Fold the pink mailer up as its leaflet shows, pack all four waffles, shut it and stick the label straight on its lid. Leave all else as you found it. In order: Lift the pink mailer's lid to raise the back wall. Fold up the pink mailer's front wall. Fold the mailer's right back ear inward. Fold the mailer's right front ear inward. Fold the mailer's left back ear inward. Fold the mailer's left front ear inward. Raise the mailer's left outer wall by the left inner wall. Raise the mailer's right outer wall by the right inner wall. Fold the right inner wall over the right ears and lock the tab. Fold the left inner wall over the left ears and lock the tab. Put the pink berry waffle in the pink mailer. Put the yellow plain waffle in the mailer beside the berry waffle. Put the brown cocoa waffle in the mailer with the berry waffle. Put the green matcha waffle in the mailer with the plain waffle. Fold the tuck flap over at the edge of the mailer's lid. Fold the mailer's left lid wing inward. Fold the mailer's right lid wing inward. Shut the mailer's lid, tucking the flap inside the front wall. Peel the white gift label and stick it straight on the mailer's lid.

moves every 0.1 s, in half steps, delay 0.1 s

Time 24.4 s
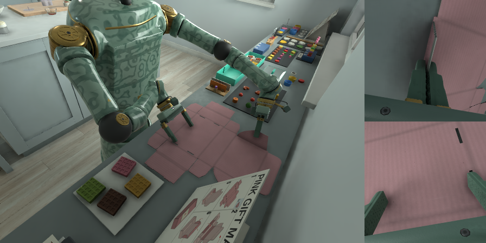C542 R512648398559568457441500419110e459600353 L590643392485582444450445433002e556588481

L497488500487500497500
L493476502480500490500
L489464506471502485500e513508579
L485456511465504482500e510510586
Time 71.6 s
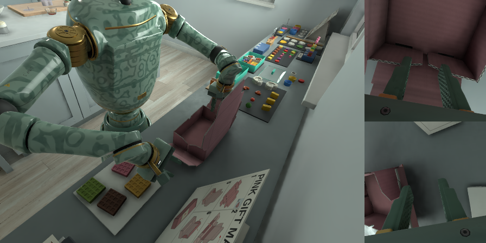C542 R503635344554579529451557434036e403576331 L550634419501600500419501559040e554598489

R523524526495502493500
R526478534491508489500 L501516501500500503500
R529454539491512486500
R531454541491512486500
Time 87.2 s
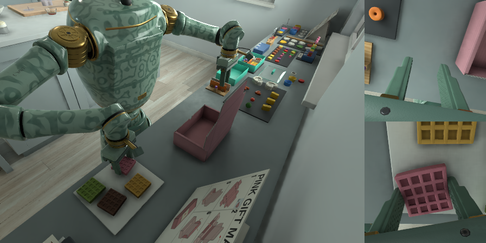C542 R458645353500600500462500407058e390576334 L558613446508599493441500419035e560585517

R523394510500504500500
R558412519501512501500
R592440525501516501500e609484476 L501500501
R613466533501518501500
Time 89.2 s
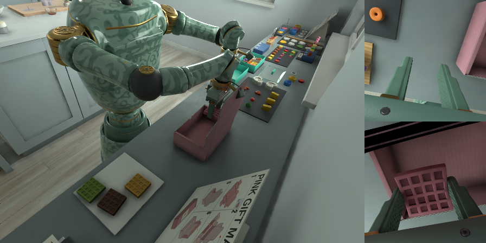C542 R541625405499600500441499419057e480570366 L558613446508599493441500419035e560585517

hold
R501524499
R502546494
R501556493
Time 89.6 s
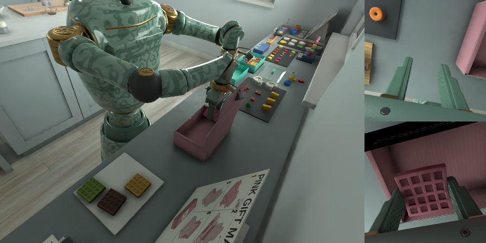C542 R541629405500600500441500419057e480571366 L558613446508599493441500419035e560585517

R501558493
R500568494
R500574497
R500556500
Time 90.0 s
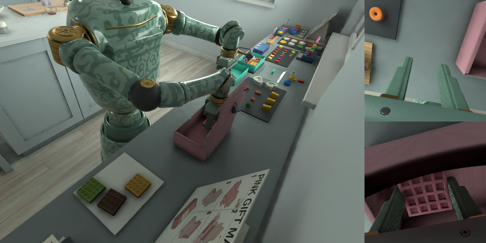C542 R541643404499600500441500419057e479580367 L558613446508599493441500419035e560585517

R499528501
R497510500
hold
R500498500
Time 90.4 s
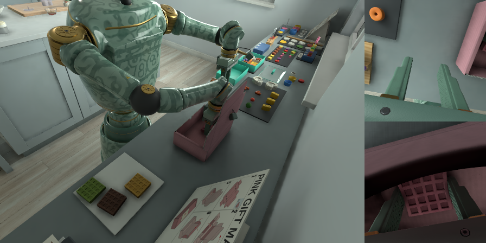C542 R541649404500600500441500419057e479585368 L558613446509599493441500419035e560585517

hold
R500498500500500500514
hold
hold
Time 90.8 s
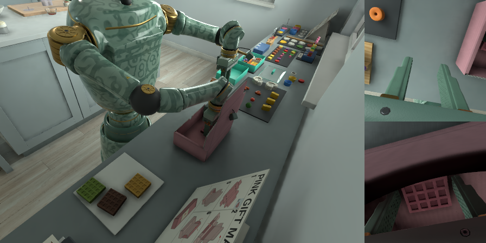C542 R541649404500600500441500419071e479585368 L558613446508599493441500419035e560585517

hold
R499496501
R499474501
R499444501
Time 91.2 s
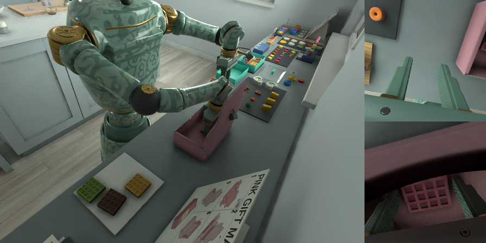C542 R541648404500600500441500419071e479584368 L558613446508599493441500419035e560585517

R497410500
R493390496
R469404475
R440432447
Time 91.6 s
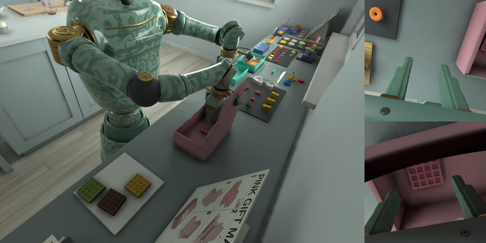C542 R540629403500600500441500419071e479574365 L558613446508599493441500419035e560585517

R419462426
R408480416e415492415
R406492417
R407494418
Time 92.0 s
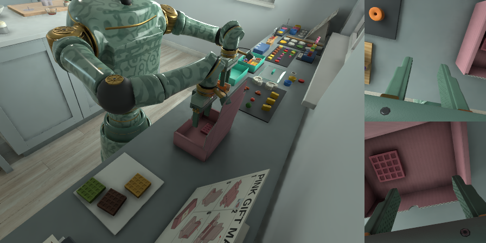C542 R523622387501600500441500419071e465568349 L558613446508599493441500419035e560585517

R407494415
R407494415
R407496415
R405500414499498501500e384510465
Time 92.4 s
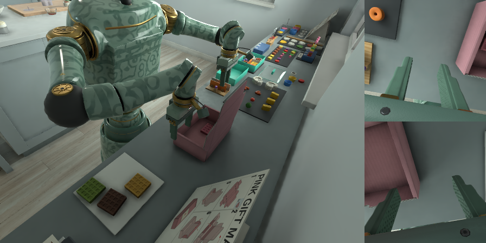C542 R504620369501600500441500419071e444567335 L558613446508599493441500419035e560585517

R407508412
R410514412500498500500
R411526413
R414540416
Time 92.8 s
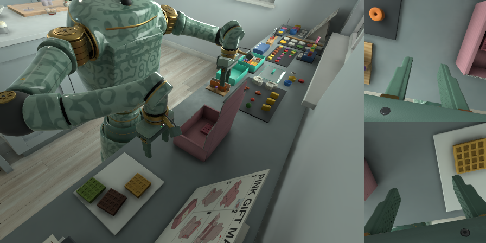C542 R484622351501600500442501419071e418569329 L558613446508599493441500419035e560585517

R429544429
R446540444499500501500
R470524468
R487508488
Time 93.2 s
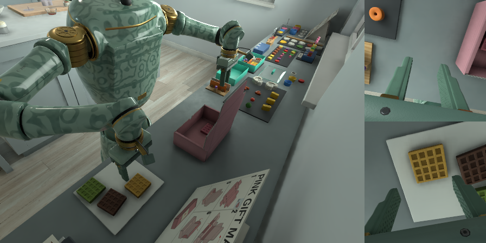C542 R472630339500600501442501418071e400572331 L558613446508599493441500419035e560585517

R499500499
hold
R500502500
R507526498
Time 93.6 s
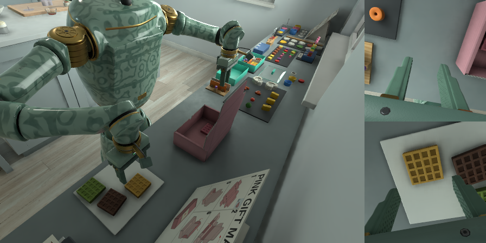C542 R470631337500600500442500418071e398573331 L558613446508599493441500419035e560585517

R515556498
R514568499500502500500
R506560500
R500544500499500499500
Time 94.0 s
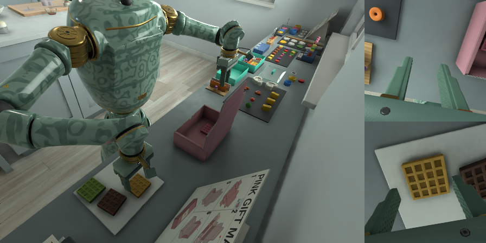C542 R473643337500600500441500419071e401577331 L558613446508599493441500419035e560585517

R499530501
R499516501
hold
hold
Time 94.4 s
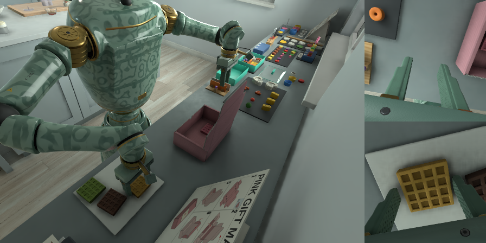C542 R472648337500600500442500419071e402579331 L558613446508599493441500419035e560585517

hold
hold
R500498500500500500486
hold
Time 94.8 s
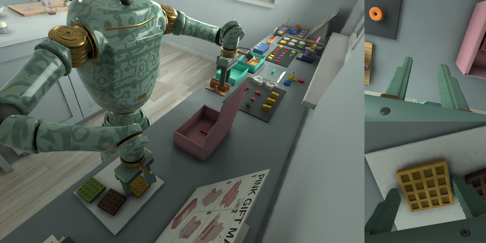C542 R472648337500600500442500419071e402579331 L558613446508599493441500419035e560585517

hold
hold
hold
hold
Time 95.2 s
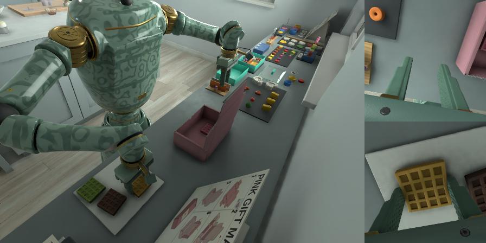C542 R473648336500600500442500419058e402579331 L558613446508599493441500419035e560585517

R499492499
R497472500
R500442503
R503406505500500500497
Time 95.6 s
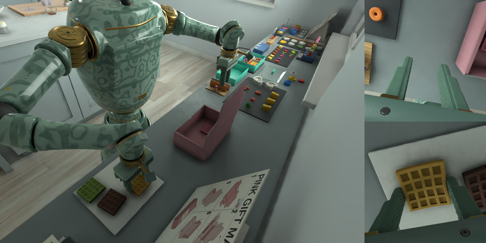C542 R472644336500600500442500419058e401578331 L558613446508599493441500419035e560585517

R514392518501500501490
R537410549
R560434574501502501510
R575460590
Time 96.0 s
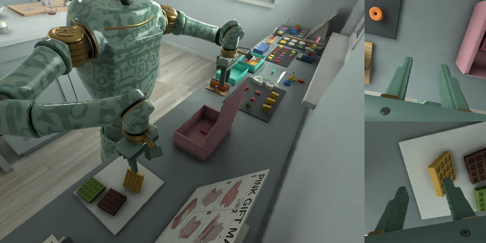C542 R476626341500600500442500419048e405572330 L558613446509599493441500419035e560585517

R581480596
R585490594
R591496591
R596502585
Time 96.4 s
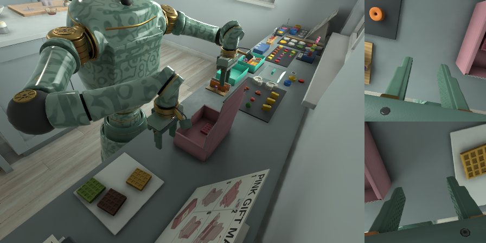C542 R496620362500600500441500419058e428569331 L558613446509599493441500419035e560585517

R600510580
R600512577
R597512575
R585510564
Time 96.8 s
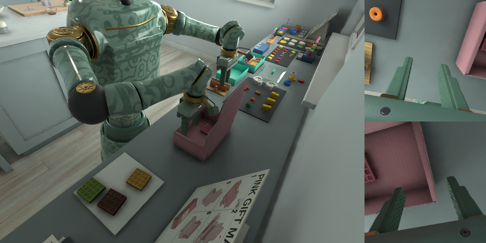C542 R517623379499600500441499419058e453568340 L558613446509599493441500419035e560585517

R564508548e561512549
R533504526e530512526
hold
hold
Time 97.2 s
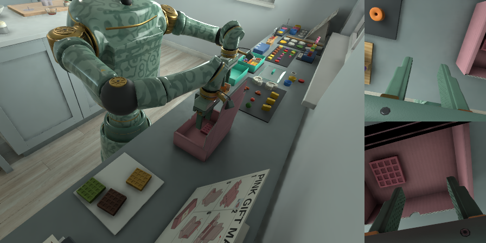C542 R528624388500600500441500419058e467570350 L558613446508599493441500419035e560585517

R500500497500500500500
hold
hold
R475498483500498500514
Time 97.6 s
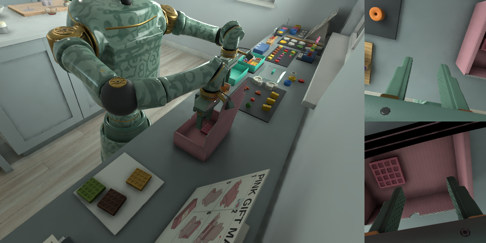C542 R528624387500600500441500419058e467570350 L558613446508599493441500419035e560585517

R451498465500496500500
R429496448500494500500
R414496437500494500500
R407496434500494500500
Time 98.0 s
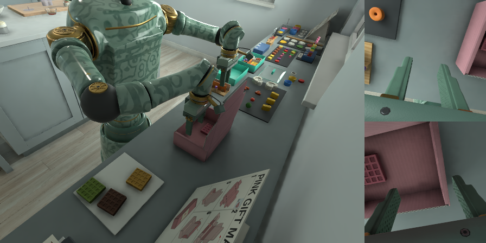C542 R517624379500600500444500417072e458570343 L558613446508599493441500419035e560585517

R407496434500492500500e397506454
R405496432500492500500e393508461
R406496431499492501500e395504471
R408500432500492503500
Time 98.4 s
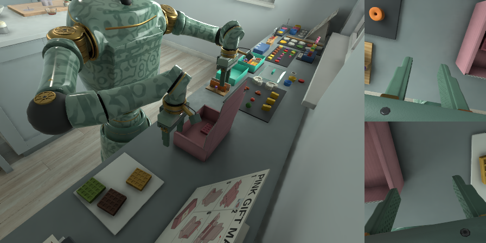C542 R497623365501600500448500415072e435570332 L558613446508599493441500419035e560585517

R408504432501494501500
R412518430500494500500
R419534431
R434538442499498501500
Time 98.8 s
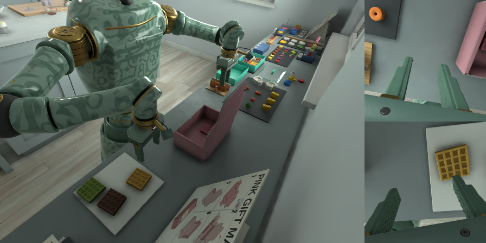C542 R478625350501600500452501412072e412572330 L558613446508599493441500419035e560585517

R451534456499498501500
R473520476
R491506492
hold
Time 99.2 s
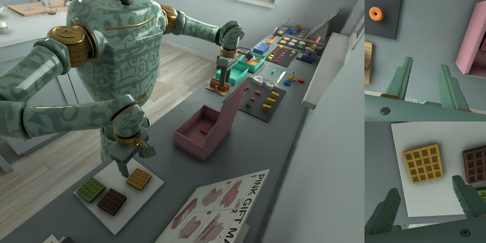C542 R470631343500600500453500412072e399573331 L558613446508599493441500419035e560585517

R500498500
R501506499
R512538495
R522570493
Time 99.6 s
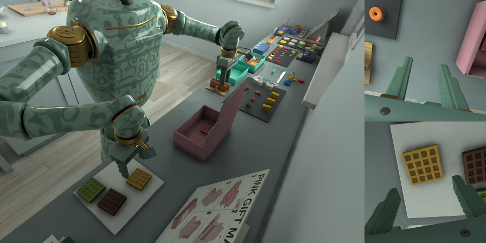C542 R470633342500600500453500412072e399574331 L558613446509599493441500419035e560585517

R518576495
R507562498
R500542500
R499528501
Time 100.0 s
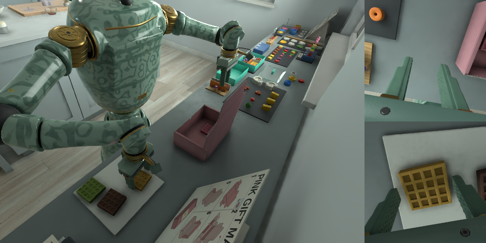C542 R473646341500600500453500412072e403580331 L558613446508599493441500419035e560585517

R499514501
hold
hold
R500500500500500500485
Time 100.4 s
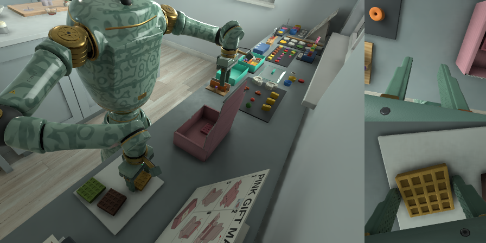C542 R473650341500600500453500412072e403581332 L558613446508599493441500419035e560585517

hold
hold
hold
hold
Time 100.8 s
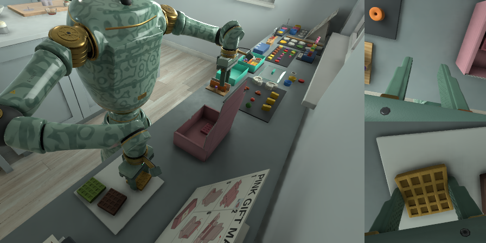C542 R473650341500600500453500412057e403581332 L558613446508599493441500419035e560585517

hold
R499488501
R499468501
R500436500
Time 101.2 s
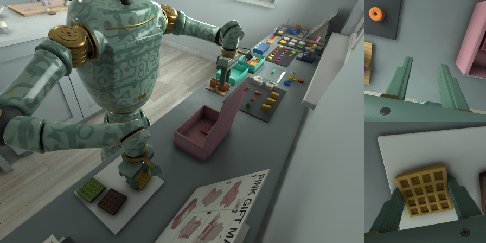C542 R473648341500600500453500412057e403581332 L558613446508599493441500419035e560585517

R500402503
R514390518500502500500
R536402540501506501500
R562428563501510501500
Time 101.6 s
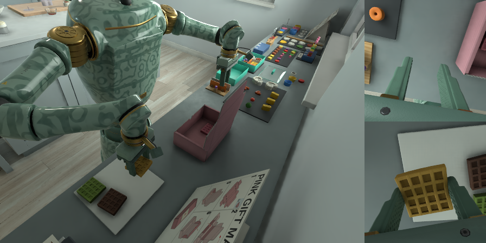C542 R475629344500600500452500412057e403574331 L558613446509599493441500419035e560585517

R578458577501514501500
R586480584501514501500
R590490585500512500500
R593498582500508500500
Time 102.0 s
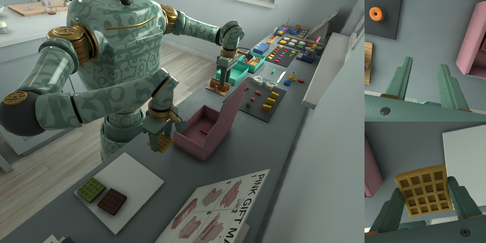C542 R492621359499600500444500417057e424570330 L558613446509599493441500419035e560585517

R596504579501504499500
R598510576501502499500
R601512576
R594512572500502497500
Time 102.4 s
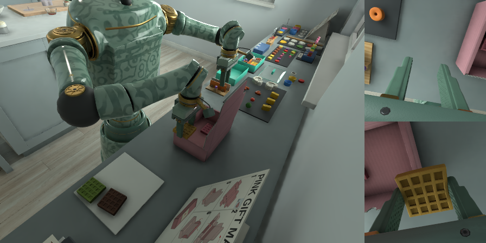C542 R513622376499600500441499419057e448568337 L558613446509599493441500419035e560585517

R579510562500502497500
R556506542e552512544
R527502521
hold
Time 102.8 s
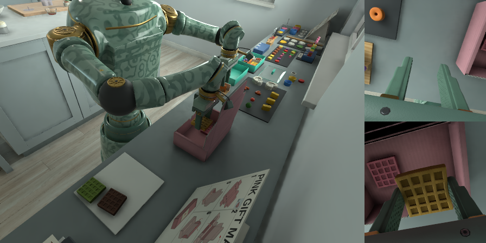C542 R528624387499600500440499420057e466569349 L558613446508599493441500419035e560585517

hold
hold
hold
R503530497
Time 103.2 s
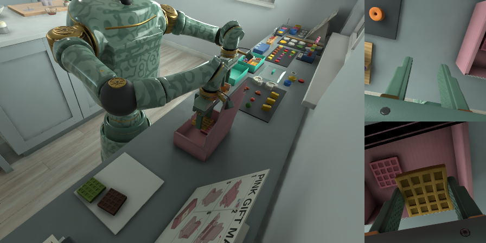C542 R528624387500600500440500420057e466570350 L558613446508599493441500419035e560585517

R507558495
R508570497
R508570497
R504576498
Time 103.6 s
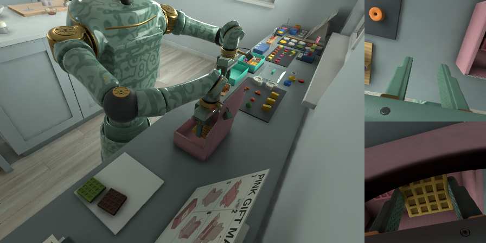C542 R529636387500600500440500420057e467577351 L558613446508599493441500419035e560585517

R501578499
R499556499
R497530500
R499510501
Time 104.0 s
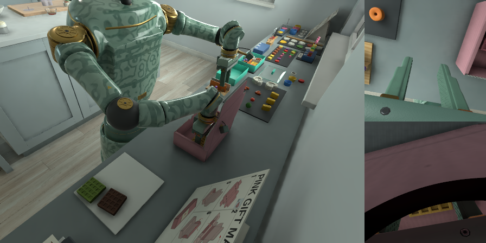C542 R530649386500600500441500420057e466586353 L558613446508599493441500419035e560585517

hold
hold
hold
R499498499
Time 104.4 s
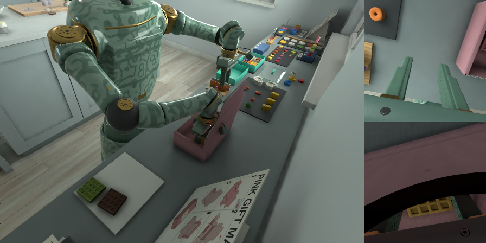C542 R530650387500600500441500420057e466587353 L558613446508599493441500419035e560585517

hold
R499498499
R499496499
hold
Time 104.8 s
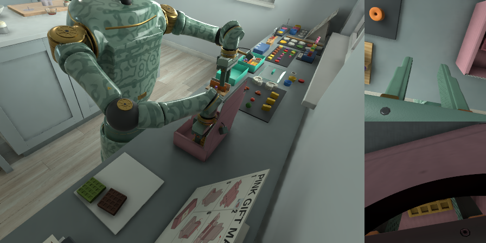C542 R529650386500600500441500420057e466587353 L558613446508599493441500419035e560585517

hold
hold
R500500500500500500515
hold
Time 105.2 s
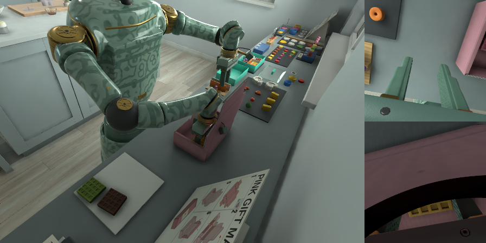C542 R529650386500600500441500420057e466587353 L558613446508599493441500419035e560585517

hold
hold
R499482501
R499452501
